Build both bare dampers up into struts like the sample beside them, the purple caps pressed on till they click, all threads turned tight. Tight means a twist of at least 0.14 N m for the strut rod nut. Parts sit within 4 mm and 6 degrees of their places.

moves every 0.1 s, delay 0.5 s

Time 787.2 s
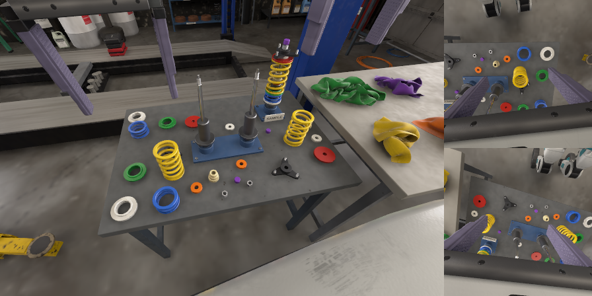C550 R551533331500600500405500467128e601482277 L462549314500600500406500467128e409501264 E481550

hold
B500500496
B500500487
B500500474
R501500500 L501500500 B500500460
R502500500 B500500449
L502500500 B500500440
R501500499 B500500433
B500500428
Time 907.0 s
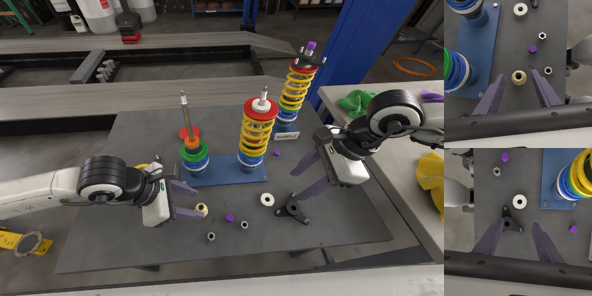C552 R552618302476597501502500600061e630542261 L483628294546587515532500405058e380567261 E497552

hold
hold
R498509500500499500496 L502509501e502501502
R497518500 L504518502
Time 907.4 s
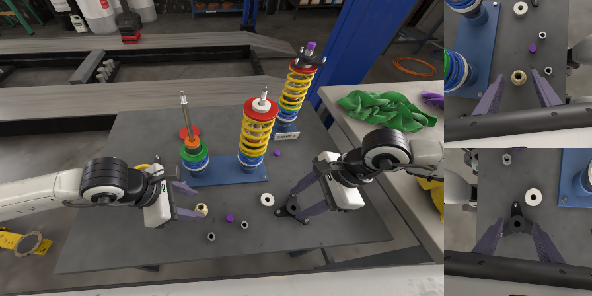C552 R554631296475597500500500600061e632545257 L483628294546587516532500405058e380568261 E497552

R498521500 L505522502
R498517500 L506522502
R499510500 L505521502
R499503500 L504516501
L502509500
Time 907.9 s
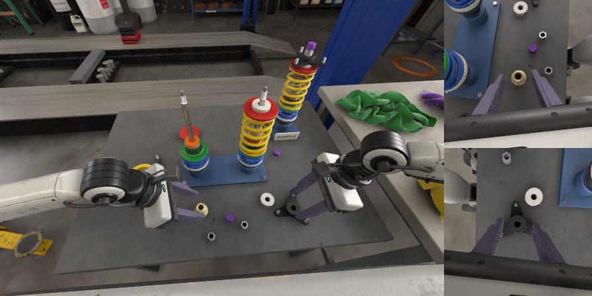C552 R554633296474597500500500600061e632545258 L483630295546587516532500405058e381568261 E497552

hold
hold
hold
R500500500500500500477 L500500500499500500460
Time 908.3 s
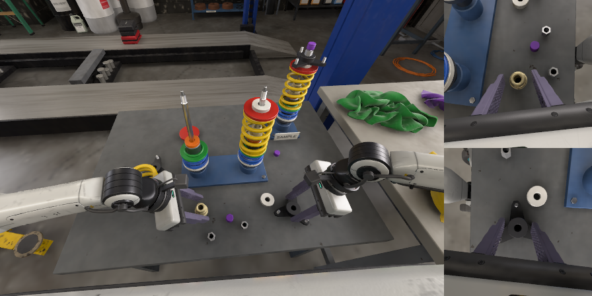C552 R553640296475597500499500600057e630548260 L485639296546587515532500405058e384573262 E497552

L500500500499500500460
L500500501500500500460
hold
L500500500500500500460
hold
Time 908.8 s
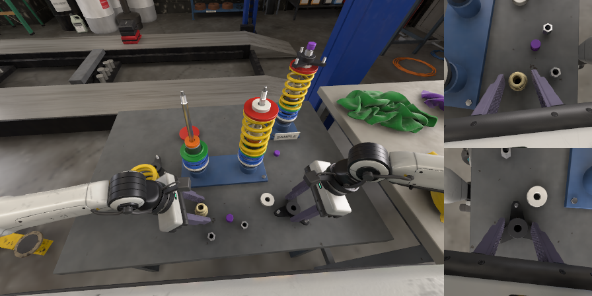C552 R553640296475597500499500600057e630548260 L486641296546587516532500405058e384574261 E497552

hold
R500500500500500500490
R500493500 L500493500
R499480500 L500480501
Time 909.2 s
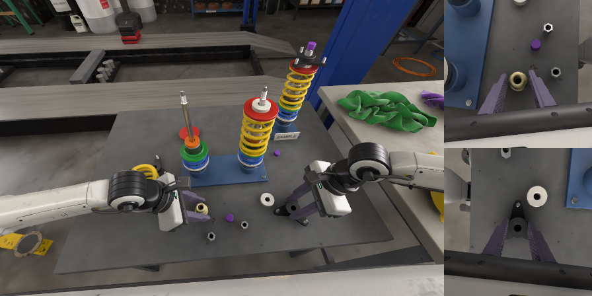C552 R553640296475597500499500600040e630548260 L486641296546588515532500405037e384574262 E497552

R498465502500499501500 L499465502
R497453503500497500500e502485498 L498454505
R494446504500496500500e501482502 L497448507
R492445505500496500500 L496447509
R491446507500496500500 L496447510e498473513
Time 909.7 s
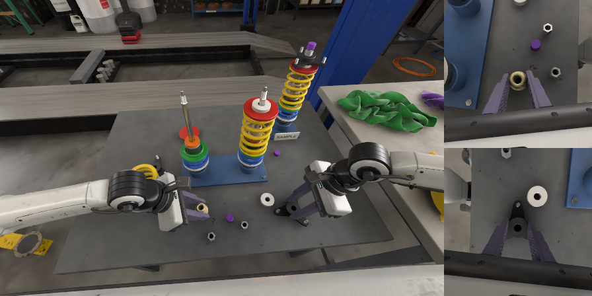C552 R553639296475597500499500600040e631548259 L486640296546588515532500405036e384573262 E497552

R490447508500495500500 L497446511500500500500
R490447509500495501500 L497446512
R489447510500495501500 L498447513
R489447512500495500500 L499447513
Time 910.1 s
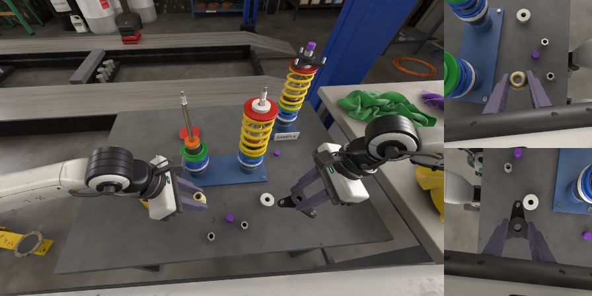C552 R552621297474597499496500600040e632542259 L485622298546588515532500405036e382566265 E497552

R490448513500495500500 L500447512
R490448514500495500500e485479520 L501447512
R490448515500495500500e483477520 L502447513
R489450518500494500500e480478521 L501449518
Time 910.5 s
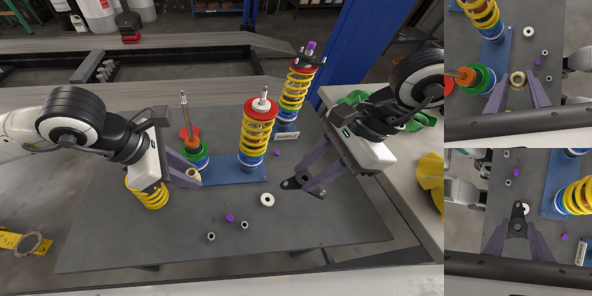C552 R548597300474597497489500599040e629536264 L484598302546588515532500405036e382554271 E497552

R487452522500494500500 L500451523500501500500
R483457527501494500500 L498459531
R477465532501494500500 L495472540
R472479536500494500500 L493487539
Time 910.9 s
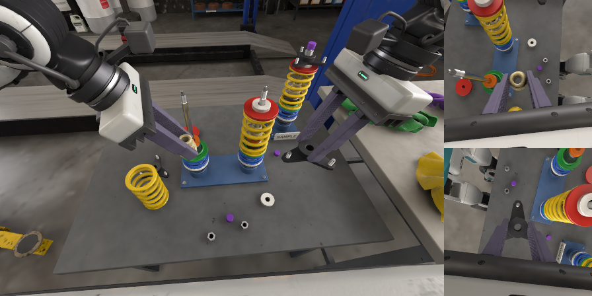C552 R543574306475597495481500598040e623528273 L483574308546588515532500405036e386543277 E497552

R468493538500494501500 L493501530
R472504533501495501500 L496507518
R481511523502496500500 L498505508
R490511513501497500500
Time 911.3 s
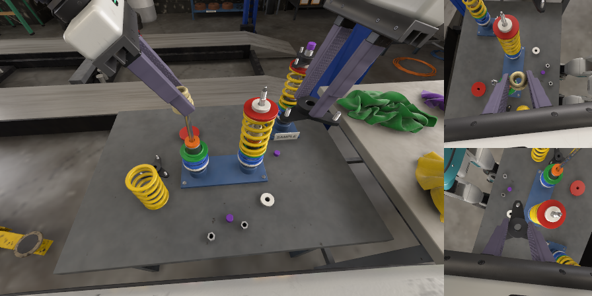C552 R537553315475597492472501596040e612519283 L483554318546588514531499405036e393533283 E497552

R496506505
hold
R500500500
hold
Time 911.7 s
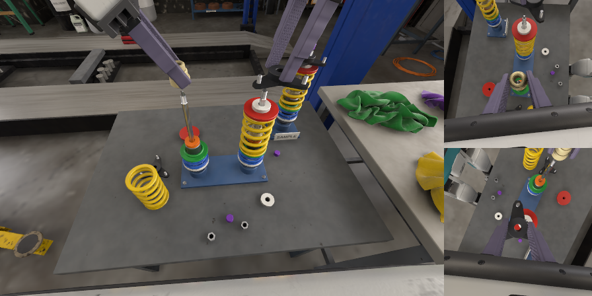C552 R525549330476596489463501593040e595515294 L481552331546588514531499405036e397532286 E497552

R501501500500498500500 L500504500
R501503500500495500500 L500512499
R501507500500494500500 L500517499
R500511500 L499517499
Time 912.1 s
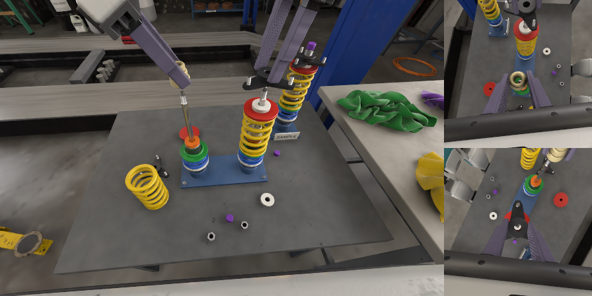C552 R522552334476597489461501592040e591516296 L481552331546588515531500405036e397532286 E497552

R500514500500499500500 L500516499
R501515499e506504498 L500516500
R501516499 L500518500
R500515500 L500520500
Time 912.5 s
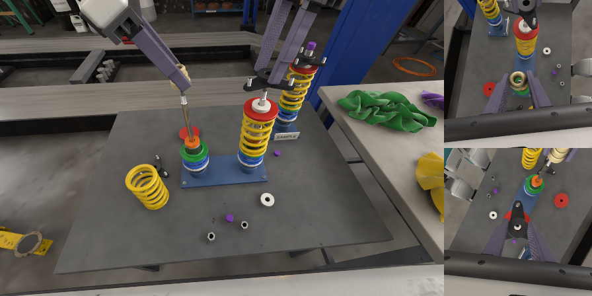C552 R522553334477597489458500591040e591516297 L481554331546588515531500405036e396534286 E497552

R500514500 L500527500
R500513500 L500536500
R500510500 L500543500
L500545500
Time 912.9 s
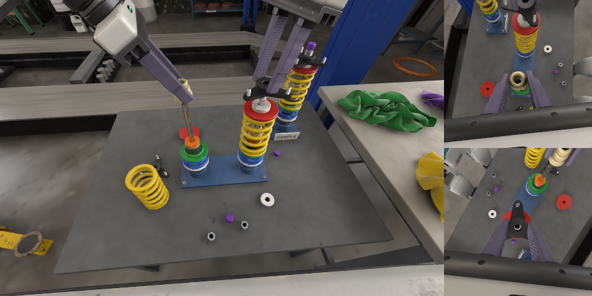C552 R522559334477597488455500589040e592519297 L481562331546588515531500405036e394538284 E497552

L500541499e494516492
L499533499
L500524500
L500517500500499500500
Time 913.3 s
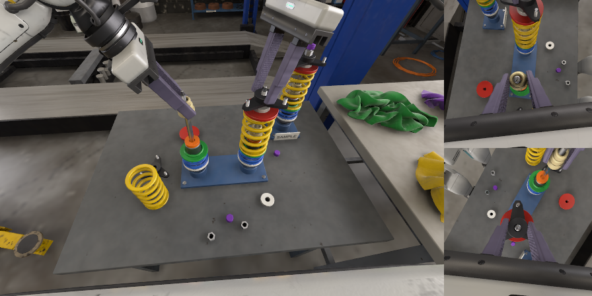C552 R522565334477597488455500589040e594522297 L481574331546588515531500405036e392544283 E497552

L500510500
hold
L500501500
hold
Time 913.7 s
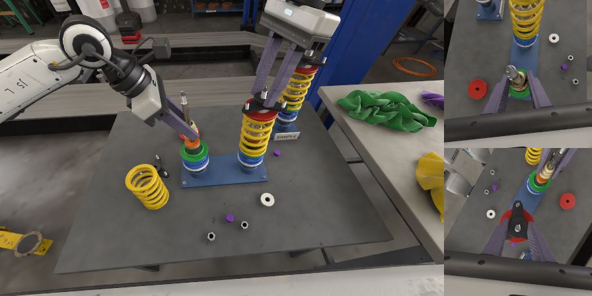C552 R523567334477597488455500589040e594523297 L481592331546588515531500405036e390551279 E497552

hold
R500500500500499500520 L500501500500500500520
hold
hold
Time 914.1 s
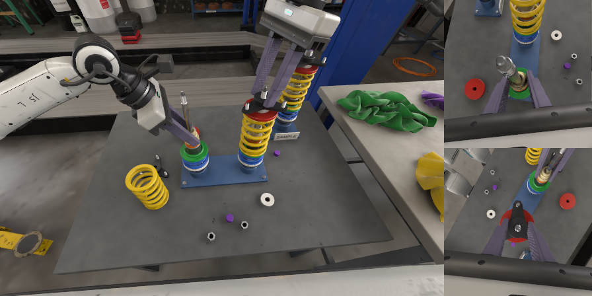C552 R523567334477597488455500589040e594523297 L481597331546588515532500405036e390554279 E497552

hold
L500500500
hold
R494500497500502501500 L495497498
R485499492499506503500 L486492495
R473502485498509505500 L474489493
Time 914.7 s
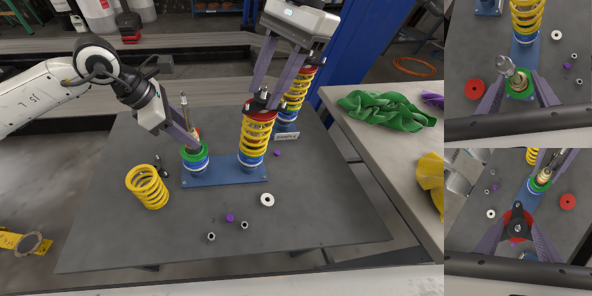C552 R523567334477597488454500589060e594523297 L481597331546588515532500405056e390554279 E497552

R462509478498510506500 L463489492
R456515473498510506500 L456490495
R456518472498510506500 L454490501499501500500
R457520471498510506500 L454491507
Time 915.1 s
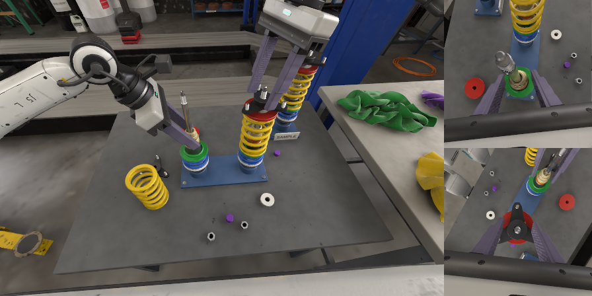C552 R521567333476596488456500590060e594523297 L479596330546588515532500405056e389554278 E497552

R459522471498511506500e493506504 L454490512
R460523470498511506500 L454490513
R460523471499510507500 L454489513
R459525473499510507500 L455489512
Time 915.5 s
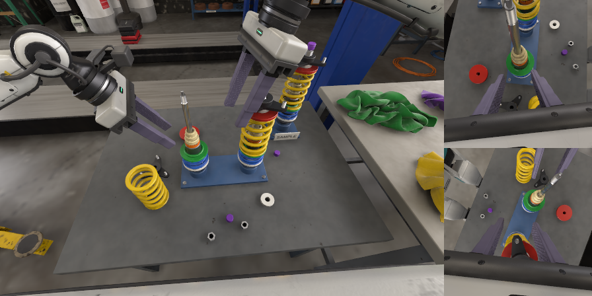C552 R504571323466594490470500595060e593525298 L463591328546587515532500405056e380551269 E497552

R459526475499511506500 L457489511
R457525480500512506500 L463491509
R454524488500512506500 L472493506
R453523500500512506500 L483495504
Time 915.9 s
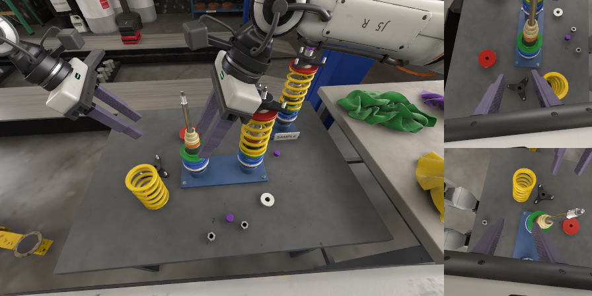C552 R486581310457590494486500599060e589528300 L442587333546587514531499405056e374548262 E497552

R454520512500511505500 L493498502
R462518517501509504500
R474516517501507503500
R486512512501505502500
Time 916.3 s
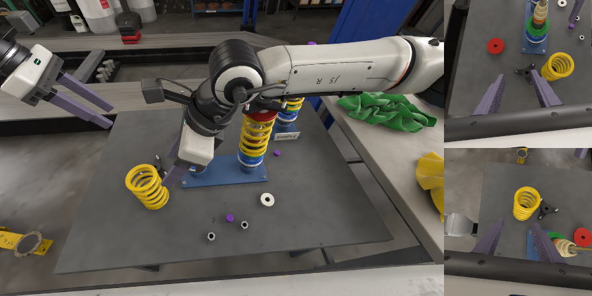C552 R467592300449586501502500600060e579533304 L425582337546587514531499405056e373546259 E497552

R495506507
hold
hold
hold
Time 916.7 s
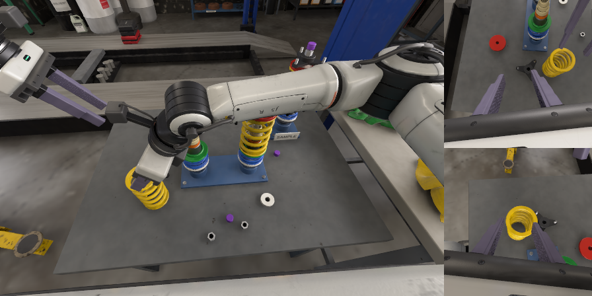C552 R449601304444582509517500599060e563539306 L422582338546588514531499405056e372545259 E497552

hold
R500500500500500500540
R500500500500500500540
R500500500500500500540
R500500500500500500540
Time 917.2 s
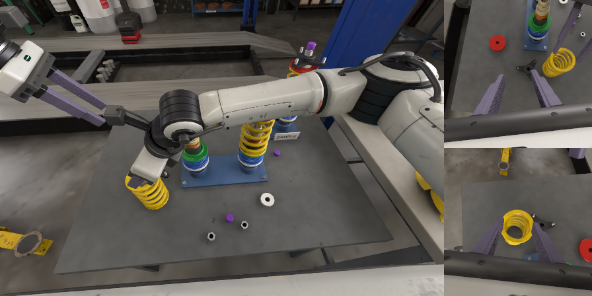C552 R447603307444582512520500598060e559542306 L422582338546588514531499405056e372545259 E497552

R500500500500500500527
hold
R500501500
R498507501
R496514501
R495518501
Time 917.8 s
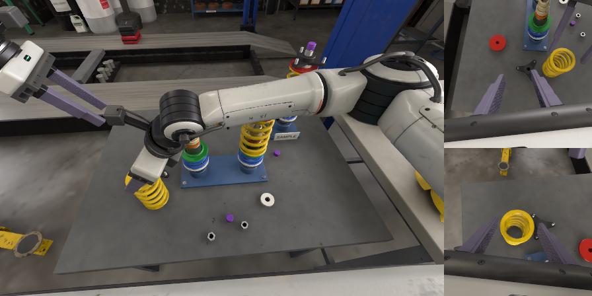C552 R447603307444582512520500598097e559542306 L422582338546588514531499405056e372545259 E497552

R494519501
R495517501e493506499
R496513500
R498507501500501500500
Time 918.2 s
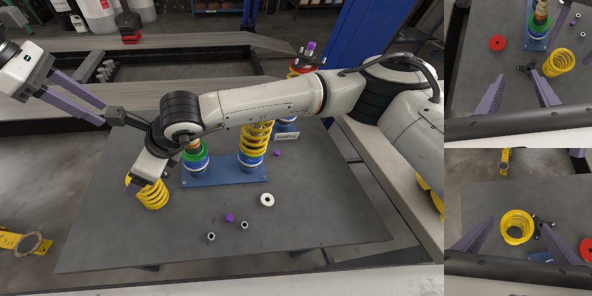C552 R446604307444582512520500598102e559542306 L422582338546588514531499405056e372545259 E497552

hold
hold
hold
R500500500500500500469 L500500500501500500540
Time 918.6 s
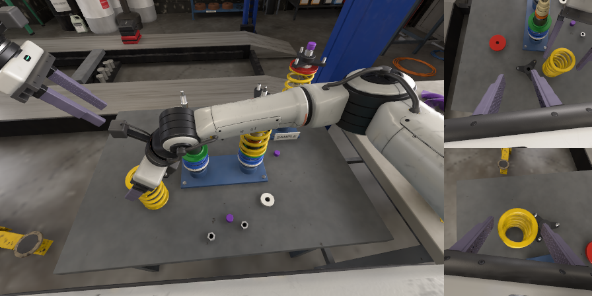C552 R444612307444582511520500598102e556546306 L422582338546588514531499405056e372545259 E497552

L500500500501500500540
L500500500500500500540
L500500500500500500540
hold
hold
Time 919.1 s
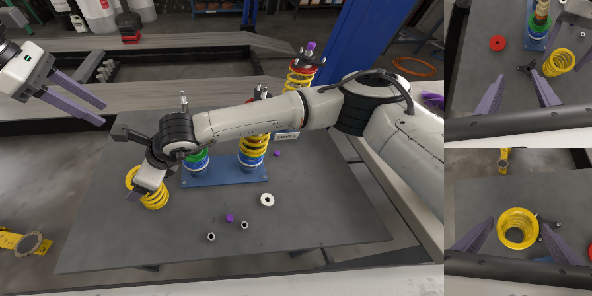C552 R443614307444582512521500598102e556547305 L422582338546588514531499405056e372545259 E497552

R500494500 L503504503500499500500
R500482500500499500500 L510511510500497500500
R499464501 L518519517500496500500
R501450502500499501500 L525526522500495501500
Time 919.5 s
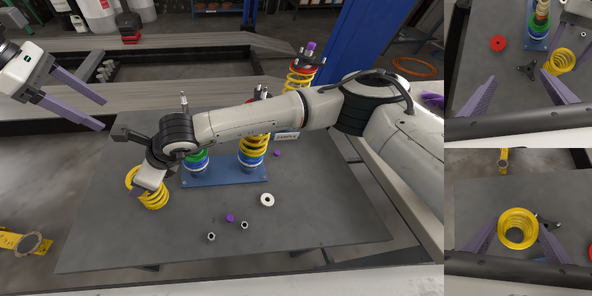C552 R443614307444582512521500598081e556547305 L422582338546588515531500405100e372545259 E497552

R503443501500498501500 L528530526500495501500
R503442502501498501500 L529531527500494501500
R503443503501498501500 L530532526500494501500
R504445504500497501500 L531532526500494501500
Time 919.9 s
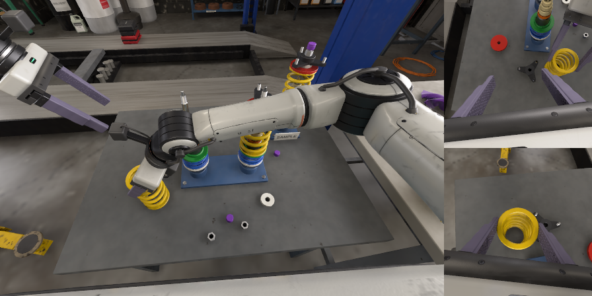C552 R444612307444582511520500598080e556546305 L424584340546588516533500406100e373546260 E497552

R505445506500497501500 L531532526500494501500
R506445508501498501500 L531531526500495501500
R506445508501498501500 L531531525500495502500
R507446509501497501500 L531531525500495502500
